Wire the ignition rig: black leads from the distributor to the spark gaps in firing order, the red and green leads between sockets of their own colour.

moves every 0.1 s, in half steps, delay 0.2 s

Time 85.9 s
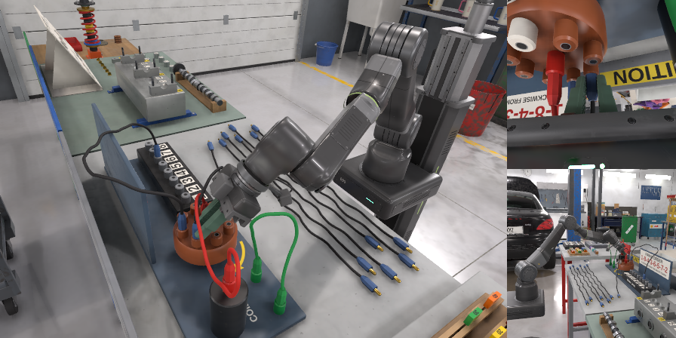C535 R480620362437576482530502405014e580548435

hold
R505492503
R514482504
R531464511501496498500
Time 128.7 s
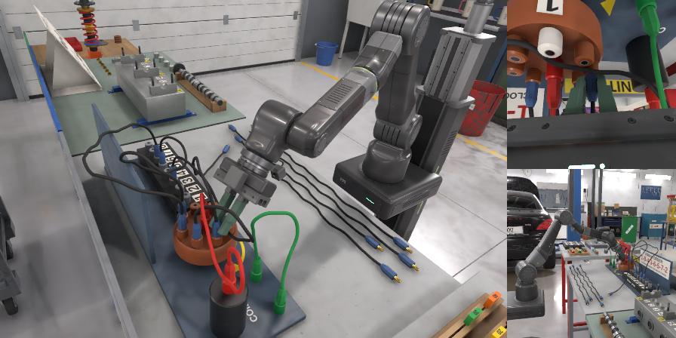C535 R489620364455576452573501432014e582539445

R502496504500500500509
hold
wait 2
R502498501
R502498501
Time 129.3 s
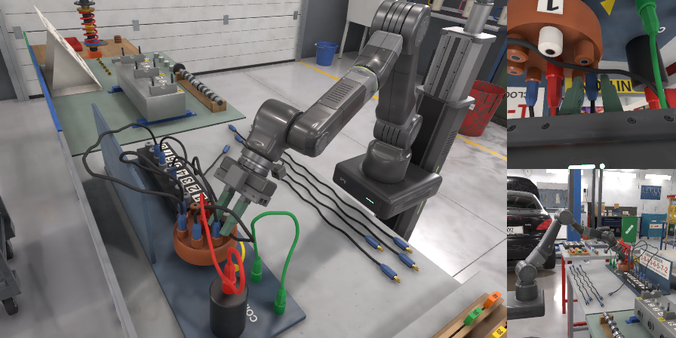C535 R490620364455576452573501432023e582539446

R508488510
R516474523501500498500
R530460549507496493500
R543454576517492485500
R545470609531488475500
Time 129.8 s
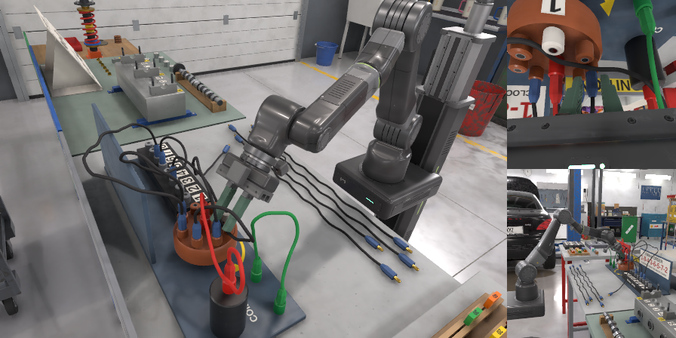C535 R491617366456576453573501432023e584537448

R540496632541486467500
R527522645549484463500
R518538651553482460500
R504542654554480462500
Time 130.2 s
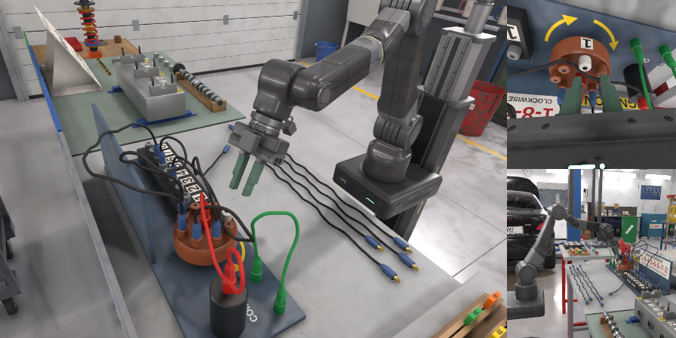C535 R500612387472590467579501438023e588531458

R490540654556480465500
R473536650557482468500
R458530647559482469500
R444526643560482470500
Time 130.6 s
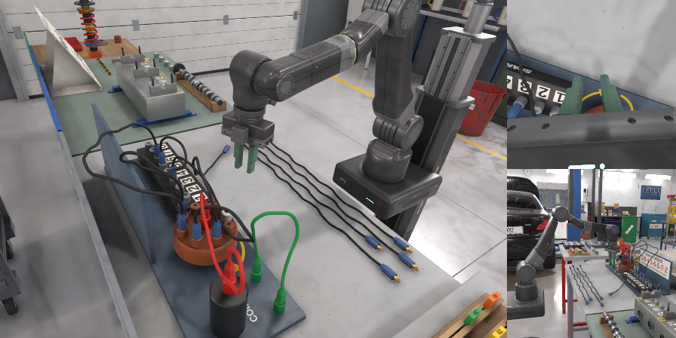C535 R501620419501600502587501450023e579534459

R437524638561482473500
R442526632558482478500
R454530621550484483500
R473530592537488488500
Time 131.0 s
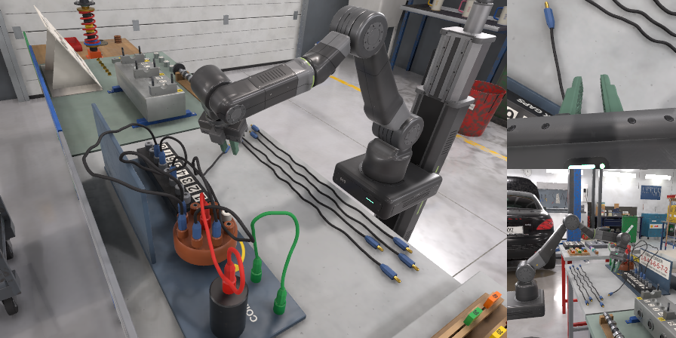C535 R490626449518588544593500462023e561547456

R487526559523492494500
R497514529511496498500
hold
hold
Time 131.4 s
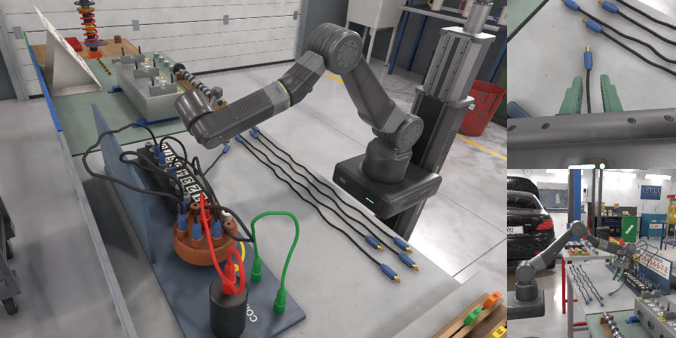C535 R483632468521571567596499471023e551556457

hold
hold
hold
R501500498
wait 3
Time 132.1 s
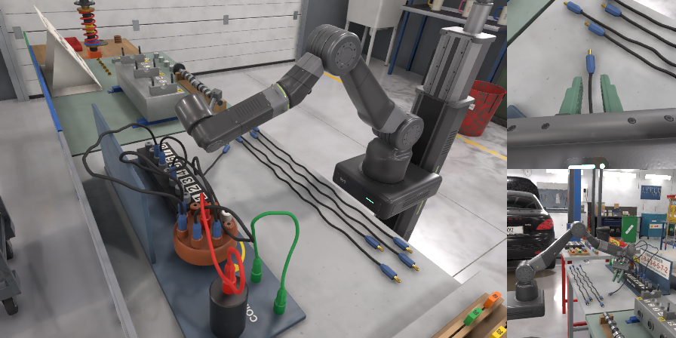C535 R483632469521570568596500471023e551557457

R505510511503500499500
R508524524
R511540541504500501500
R516548552506500499500
R517546550
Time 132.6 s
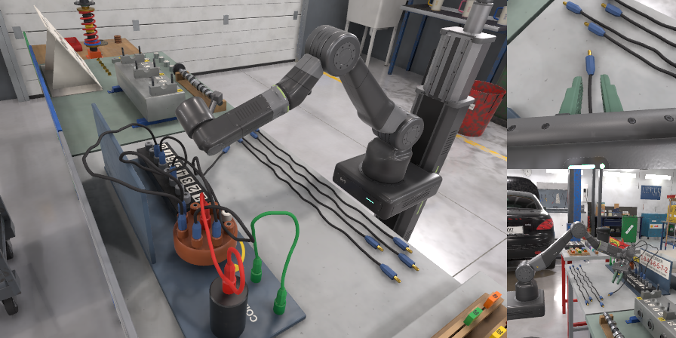C535 R483635472521569569596500471023e550557457

R514538540
R509524530
R507514519
R504506508
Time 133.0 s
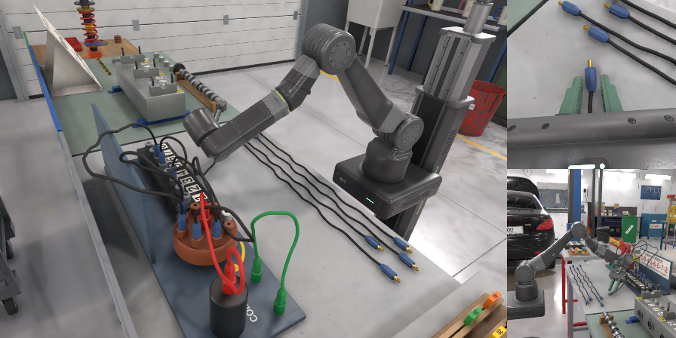C535 R486645482522567571596500471023e549557460

hold
hold
R501498498502500501477
hold
